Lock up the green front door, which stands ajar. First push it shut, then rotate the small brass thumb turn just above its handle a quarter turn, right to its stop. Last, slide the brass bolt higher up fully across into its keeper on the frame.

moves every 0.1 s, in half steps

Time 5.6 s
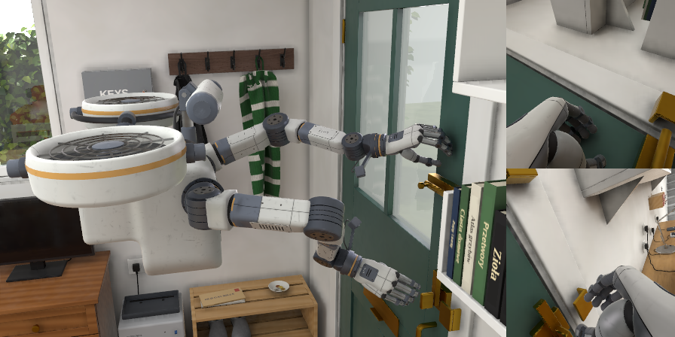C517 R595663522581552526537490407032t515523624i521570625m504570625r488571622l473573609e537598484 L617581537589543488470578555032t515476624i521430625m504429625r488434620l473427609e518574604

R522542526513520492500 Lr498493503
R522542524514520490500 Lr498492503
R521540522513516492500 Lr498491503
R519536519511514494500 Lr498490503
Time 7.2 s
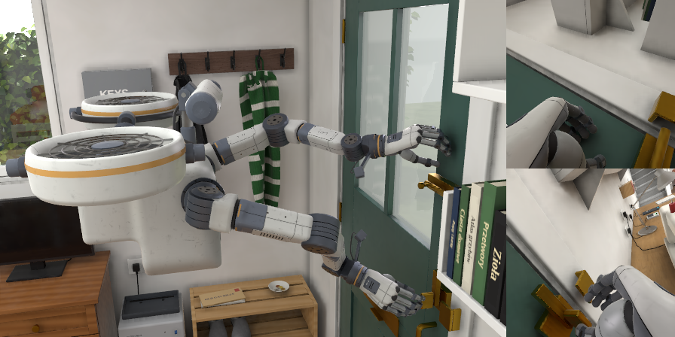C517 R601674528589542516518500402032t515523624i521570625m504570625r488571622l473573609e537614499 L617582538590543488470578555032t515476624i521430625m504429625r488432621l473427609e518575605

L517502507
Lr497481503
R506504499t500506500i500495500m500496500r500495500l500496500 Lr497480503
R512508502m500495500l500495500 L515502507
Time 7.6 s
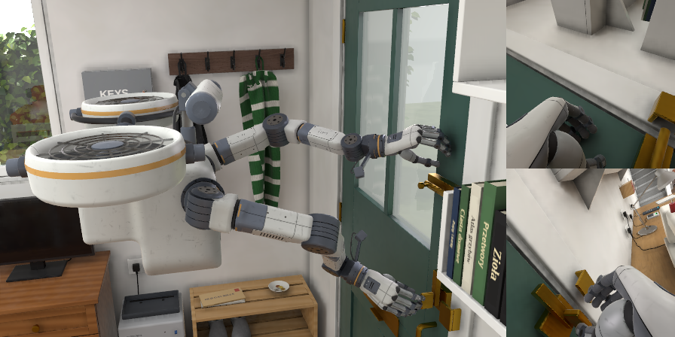C517 R602675528589542516518500402027t515526625i521567625m504568625r488568622l473570609e537614500 L617582538590543488470578555032t515476624i521430625m504429625r488432621l473427609e518575605

R518512503t500505500i500495500m500495500r500494500l500495500 L513502506r497479503
R525518506t500505500i500495500m500495500r500494500l500495500 L512500504r497479503
R533522508t500504500i500495500m500495500r500494500l500495500 L510500504r497479503
R533522508t500504500i500495500m500495500r500494500l500495500 L510498504
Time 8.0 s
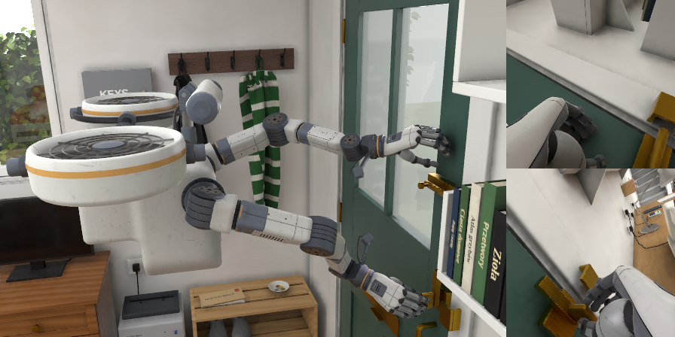C517 R607678530589542516518500402015t515532625i521561626m504562625r488560622l473564609e537617503 L616582538590543488470578555032t515476624i521430625m504429625r487428622l473427609e518575605

R528518505t500505500i500494500m500495500r500494500l500495500
R520512503t500505500i500494500m500495500r500494500l500495500
R513508504t500503500i500500499m500495500r500500499l500495500
Rt501506498i500496498m500499499r500498499l500494500 Lr498483501
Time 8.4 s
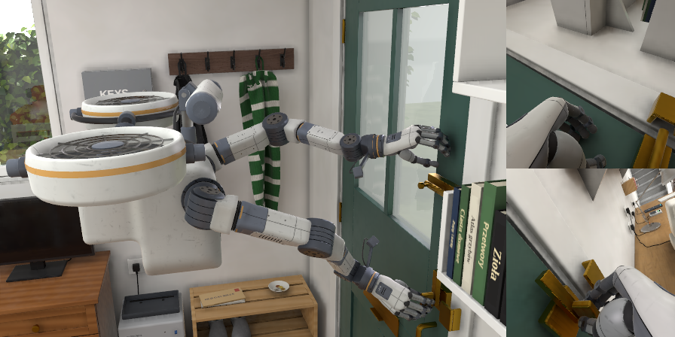C517 R610680530589542516518500402009t515534625i521558626m504558626r487557622l472557609e536620506 L616582537589543488470578555032t515476624i521430625m504429625r487427623l473427609e518574605

Rt502518493i499490496m500497497r500497499 Lr498484501
Rt503528488i499484494m500493496r501497499 Lr498485501
Rt504530486i499482493m501491496r501495498
R504502501502500500500t503528487m501491496 Lr498486501
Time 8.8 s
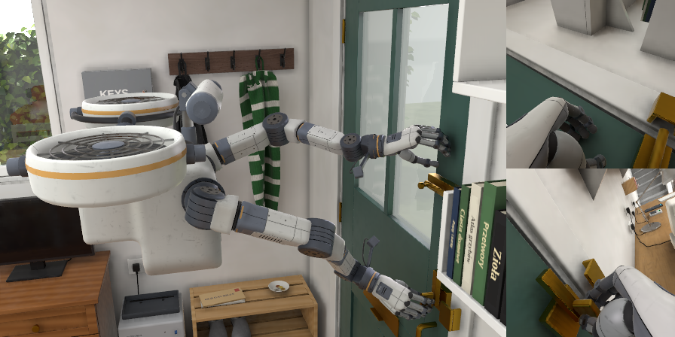C517 R610680530589542516518500402006t515537624i522558625m504558625r488556622l472554609e536620506 L616582537589543488470578555032t515476624i521430625m504429625r487426622l473427609e518574605

R504502501513506504500 Lr498487502
R506502501529514507500
R506502501547522510500 L512500504r498488502
R504504499563528512500
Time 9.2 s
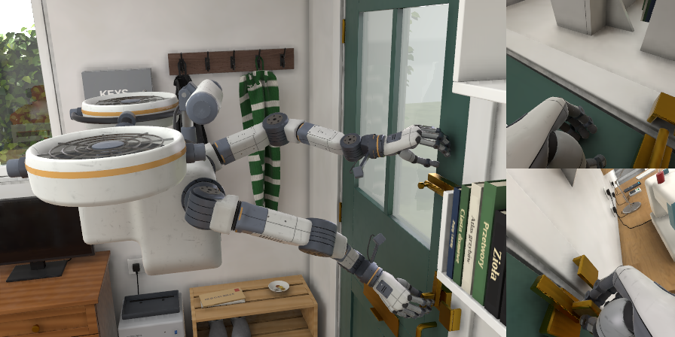C517 R610680531589542516505526404006t514537624i522557625m505560625r487556622l472554609e536619504 L616582537590543488470578555032t515476624i521430625m504429625r487426622l473427609e518574605

R504504499573532514500 Lr498489502
R504506499577536515500
R504508499578536517500t507528487m500488494 Lr498490502
R505510497578536517500
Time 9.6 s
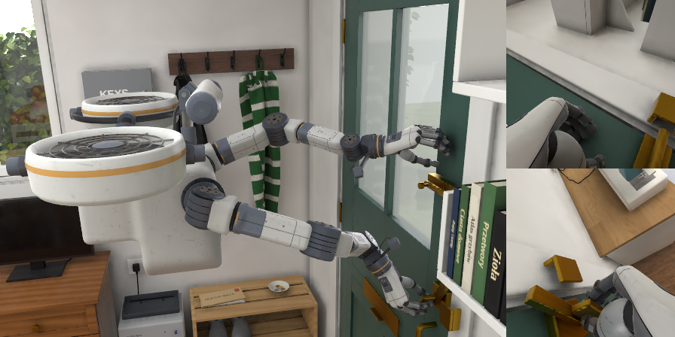C517 R611679531589542517478573435006t511537623i522556625m505562626r487556621l472554609e536616496 L616582537589543488470578555032t515476624i521430625m504429625r487427622l473427609e518575605

R505510497578536517500 Lr499491502
R504512499574536516500t510528488m500485494
R504512499566532515500 Lr499492501
R506514499559528514500t513528487m500485493r500498499
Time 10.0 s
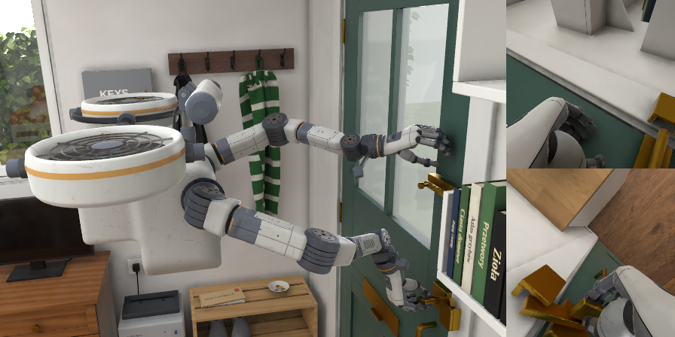C517 R610679531590541517461591487007t510537623i522555625m505562626r488554621l472554609e534618486 L616582537589543488470578555032t515476624i521430625m504429625r487427622l473427609e518575605

R506514499549524512500e490506476 Lr499493501
R506514499539520510500
R506514499529516509500t514528487r500500501
R506514499519512507500 Lr499494501
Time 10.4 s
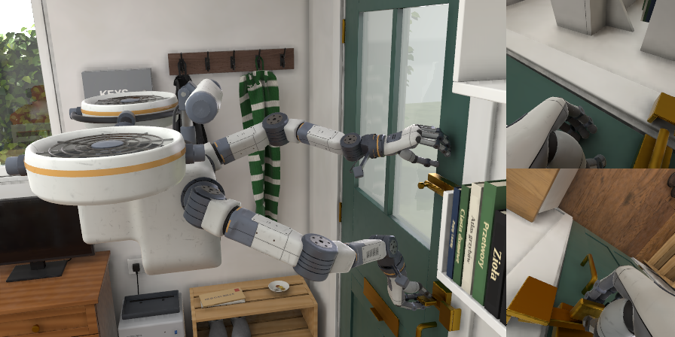C517 R610679531590541517457589516006t510537623i522555625m505562626r487553621l472554609e532619480 L616582537589543488470578555032t515476624i521430625m504429625r487427622l473427609e518574605

R506514499511506506500t516529487m500484492
Rt516528488m500485493r501497499 Lr499495501
hold
Rt517528487r500497499
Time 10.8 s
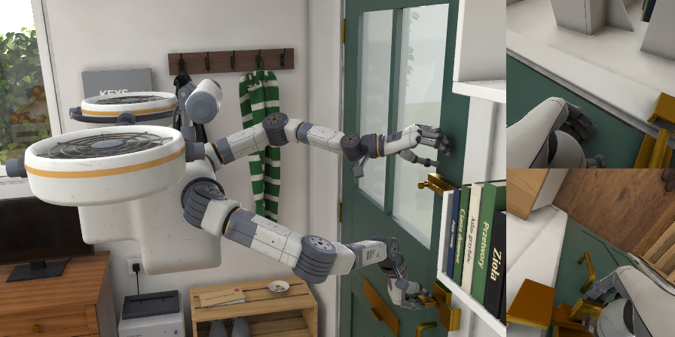C517 R610678531590541518456588520006t510537623i522556625m505561626r488552621l472554609e531619479 L616582537589543488470578555032t515476624i521430625m504429625r487427622l473427609e518574605

Lr499496501
hold
Rt517529487i497484493m500484493 Lr499497501
hold
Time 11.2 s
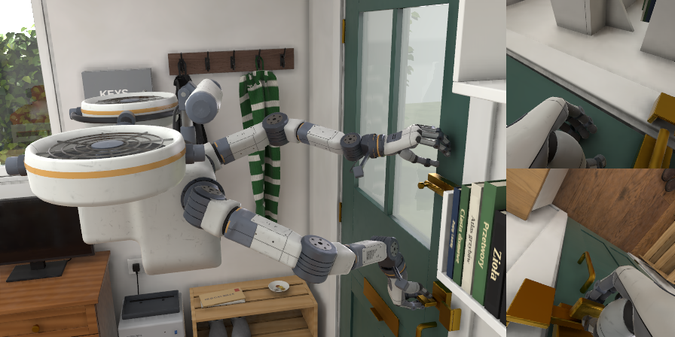C517 R610678531590540518456588520007t511537623i521556625m505561626r488550620l472554609e531619479 L616582537589543488470578555032t515476624i521430625m504429625r487427622l473427609e518574605

R507516497503504505500
R507516497507508505500t518529487 Lr499497501
R509516497511508508500 Lr499498501
R509516497513508508500
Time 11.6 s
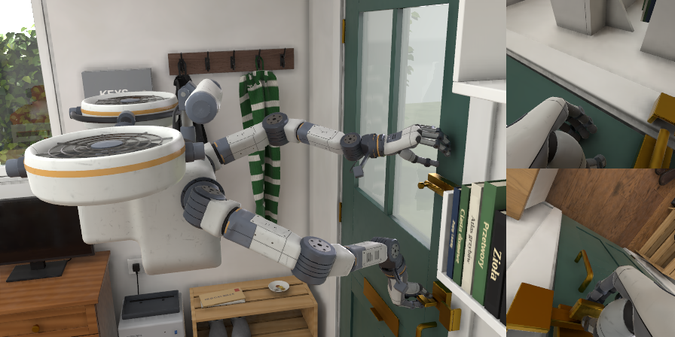C517 R610678531590541517456585527007t511536623i520556625m505561626r488550620l472554609e531620479 L616582537589543488470578555032t515476624i521430625m504429625r487428622l473427609e518574605

R509516497511508506500
R509516497511508506500 Lr499498501
hold
R509514497503504505500t519530486i500485494m499484492 Lr499499501
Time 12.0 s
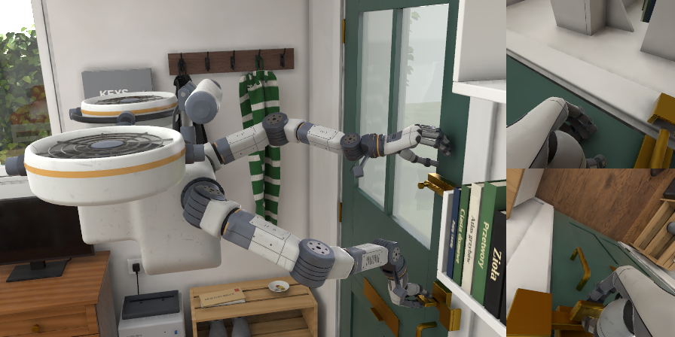C517 R610679531590541517456583534007t510536623i520556625m505561626r488551621l472554609e530621477 L616581537589543488470578555032t515476624i521430625m504429625r487428622l473427609e518574605

hold
hold
R508508499t512521493i500490496m500489495r500500501 L501502508497498504500r499499500
R506504501t504505499i500498499m501497499r500500501 L488502510497496508500
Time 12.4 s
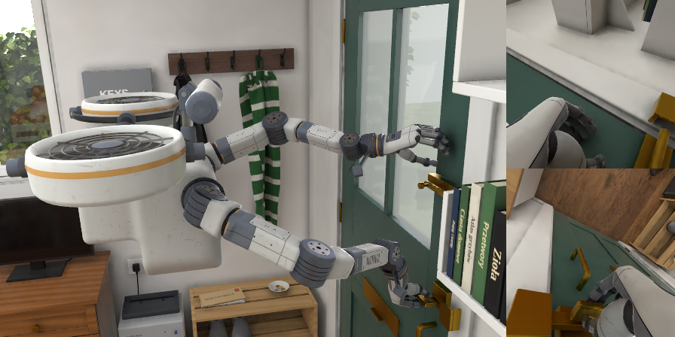C517 R610678531590541516456583534008t510536623i521556625m504562626r487551621l472554609e530620477 L615581538589544488468578554032t515476624i521430625m504429625r486428622l473427609e518574605

R496502499t500498500i500502500m501501500r500501500l500502500 L466502511496494512500e477454516
R482498497506502503500t500496500i499503500m500503500r500504500l500504500 L447502516495490515500r501501499
R463488494510502502500t501493500i499507500m500505499r500508499l500508500 L432500529493488517500
R449474492512502498500t504484501i500513500m500514499r500519500l499516500 L424500542493488519500
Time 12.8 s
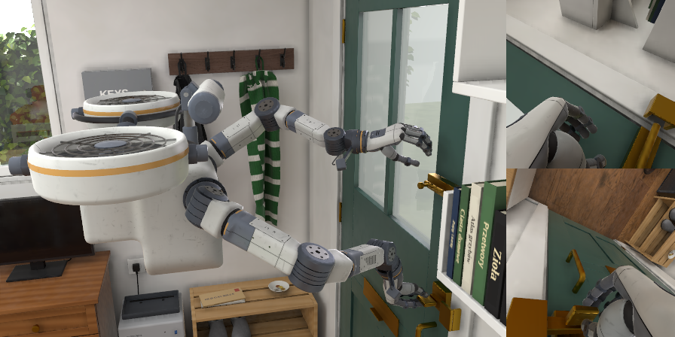C517 R605677530590541517456581539022t510530623i520564626m505570627r487557621l472560609e528620473 L604582543584553492457576548032t515476624i521430625m504429625r487429621l473427609e512564611

R456448499517504495500t504487501i501516499m500511498r500514500l500513500 L424500556493488519500r500501500e445448550
R470426507523506494500t503493501i501511499m499506498r500510500l500510500 L424502565492488521500
R485410516527506494500t502499500i501503500m499498499r500506500l501507500 L426504569492488521500
R495398519530506493500i500498500m500496500 L428504569494488521500
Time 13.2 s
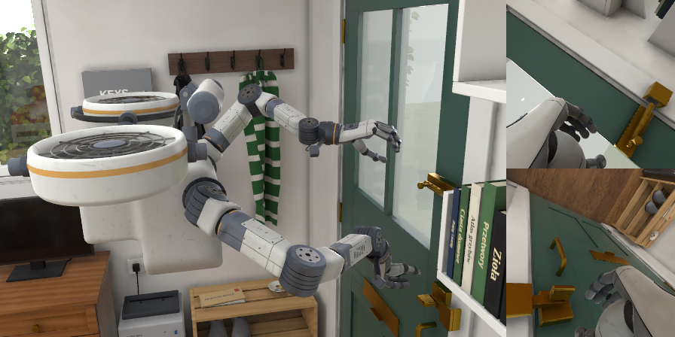C517 R600659532592533520461574555040t514520624i521575625m504576625r487572621l472575609e523617463 L587583557577564496442571540032t515476624i521430625m504429625r487429622l473427609e499555623

R497394520530506493500 L428502567494488521500e427470547
R497394520530506493500i500499500 L426502567492488521500e422474544
R498392522532506493500m500499500 L426502569492488521500e424490552
R498394522532506491500 L426502569492488523500e435516562
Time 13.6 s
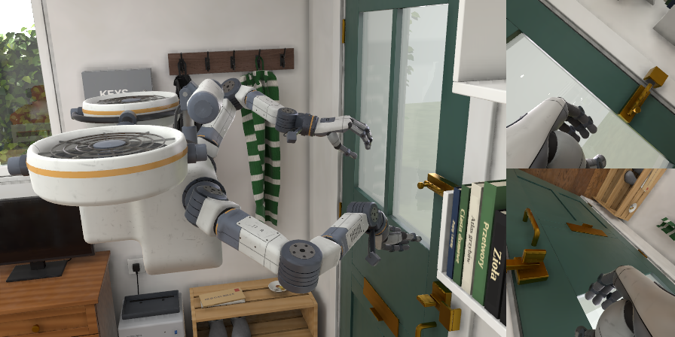C517 R599635537595523522468561572038t514520624i521574625m504574625r487574621l473576609e521612459 L572583573567575499429564530032t515476624i521430625m504429625r487429622l473427609e484551635

R498394524530506491500 L428502567492488523500e439532565
R498394522530506493500 L428502567494488521500e441540561
R499398520528506492500 L431502562495490519500e446546554
R497408518526506492500 L438502557495490517500e452546545
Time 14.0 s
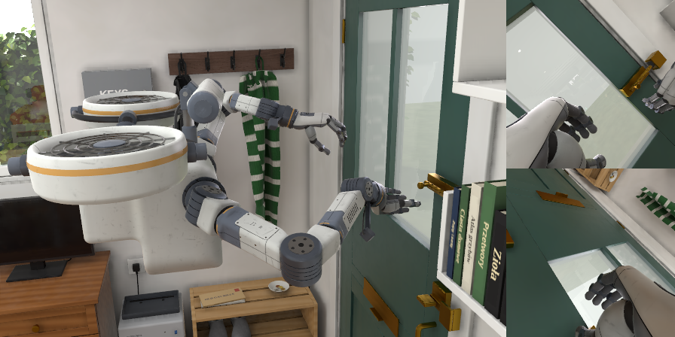C517 R599612541597512521475546585038t514520624i521573625m504573625r487574621l473576609e522609459 L556584587555584500418554520032t515476624i521430625m504429625r487429622l473427609e471559648

R498430514521504495500 L454502543496492513500
R500454510513502496500 L471500528498496510500
R501480504507500497500 L488500512
R500496500502500498500
